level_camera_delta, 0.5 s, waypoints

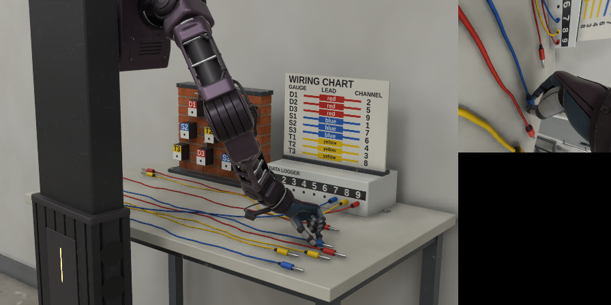R 210 550 1512, 48 76 -43, 66 0 75, 3, tips 12 28 104, 13 50 105, 6 37 60, -8 34 53, -18 33 49. Base. Camera 561, 0 22 98, 100 0 0

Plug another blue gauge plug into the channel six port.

R500500500500500500497t501507498i501495499m500500495r500500498l501500498 B500500500
